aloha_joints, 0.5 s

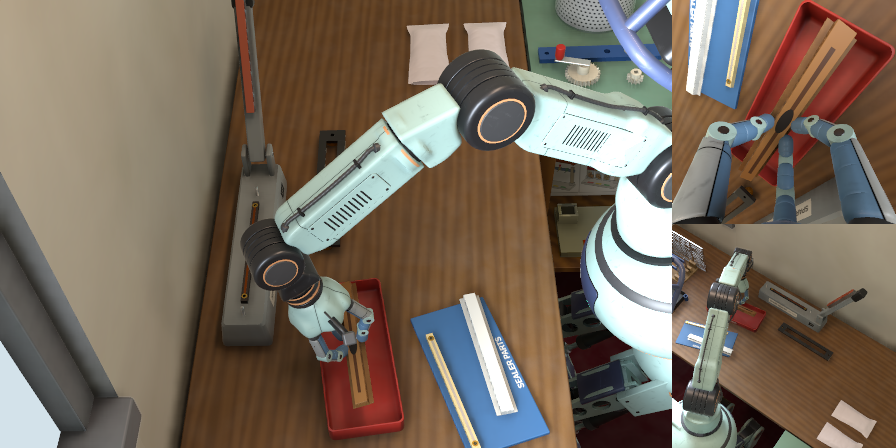R joints -27 37 74 0 79 16, 434 248 77, -34 -7 -94, 92 18 -34, 20, tips 0 -21 147, 13 10 145, -12 10 145. Torso joints 165. Base. Camera 287 1017 1317, 12 -62 -77, -99 -9 -8
[-0.464, 0.648, 1.288, 0.005, 1.371, 0.273, 0.14, 0.000, -0.021, 0.147, 0.013, 0.010, 0.145, -0.012, 0.010, 0.145, 0.165, 0.000, 0.000, 0.000]

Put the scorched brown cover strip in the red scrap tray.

[-0.459, 0.655, 1.371, 0.006, 1.280, 0.267, 0.04, 0.000, -0.015, 0.144, 0.010, 0.006, 0.144, -0.009, 0.006, 0.144, 0.165, 0.000, 0.000, 0.000]
